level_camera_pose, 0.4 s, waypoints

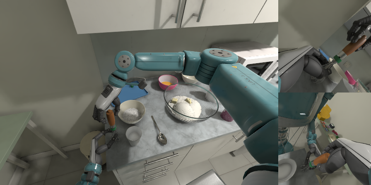R -115 361 269, -2 100 0, -73 -2 -68, 36, tips 15 21 124, 21 72 125, 4 73 125. L -124 485 265, 71 -3 70, 71 2 -71, 17, tips 16 -29 124, 21 -59 125, 5 -63 125. Base. Head -22 41. Camera 558, 0 66 76, 100 0 0
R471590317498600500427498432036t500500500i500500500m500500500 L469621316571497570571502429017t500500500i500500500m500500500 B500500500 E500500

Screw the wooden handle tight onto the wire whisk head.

R471590317498600500491500400037 L469621316571497570571502429002t500475491i499516494m500510496 E501500
